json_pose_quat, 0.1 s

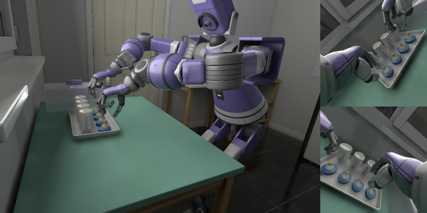R 584 -210 902, 18 3 -98, 98 2 18, 28, tips 15 25 124, 24 68 125, 6 68 126, -10 40 66. L 581 -30 878, 18 -6 -98, -86 47 -19, 28, tips 15 -25 124, 24 -68 125, 7 -68 125, -10 -40 66. Base. Camera 750 676 1142, -46 -83 -30, -88 47 7
{"right": {"position": [0.584, -0.210, 0.902], "rotation": [0.052, 0.697, 0.712, 0.075], "gripper": 0.028, "thumb": [0.015, 0.025, 0.124], "index": [0.024, 0.068, 0.125], "middle": [0.006, 0.068, 0.126], "ring": [-0.010, 0.040, 0.066]}, "left": {"position": [0.581, -0.030, 0.878], "rotation": [0.063, -0.507, 0.856, -0.072], "gripper": 0.028, "thumb": [0.015, -0.025, 0.124], "index": [0.024, -0.068, 0.125], "middle": [0.007, -0.068, 0.125], "ring": [-0.010, -0.040, 0.066]}, "base": [0.000, 0.000, 0.000]}

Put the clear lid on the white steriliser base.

{"right": {"position": [0.588, -0.226, 0.923], "rotation": [0.049, 0.749, 0.657, 0.079], "gripper": 0.030, "thumb": [0.015, 0.024, 0.124], "index": [0.024, 0.069, 0.125], "middle": [0.006, 0.069, 0.126]}, "left": {"position": [0.571, -0.003, 0.889], "rotation": [0.062, -0.500, 0.860, -0.083], "gripper": 0.030, "thumb": [0.015, -0.024, 0.124], "index": [0.024, -0.069, 0.125], "middle": [0.007, -0.070, 0.125], "ring": [-0.010, -0.041, 0.065]}}
